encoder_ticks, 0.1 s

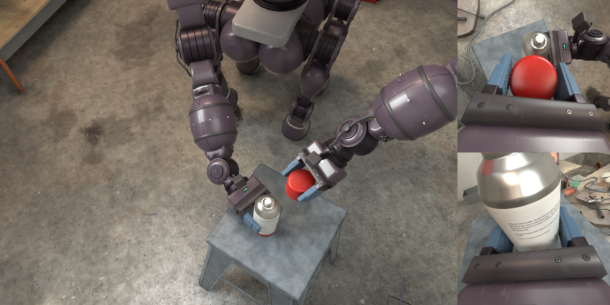R joints 82 -7 -11 31 118 -34 51, 755 250 503, 41 91 -8, 91 -41 0, 65. L joints 107 94 -103 116 -23 -13 -76, 705 297 639, 58 -48 -66, -64 -77 -1, 62. Torso joints 18. Camera 1135 341 1462, -46 -23 -86, -42 91 -2
2985,1963,1926,2404,3387,1661,2628,65,3271,3115,875,3369,1784,1900,1180,62,18

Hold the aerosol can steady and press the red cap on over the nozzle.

2986,1963,1927,2403,3388,1660,2628,58,3291,3104,860,3365,1804,1896,1168,59,18
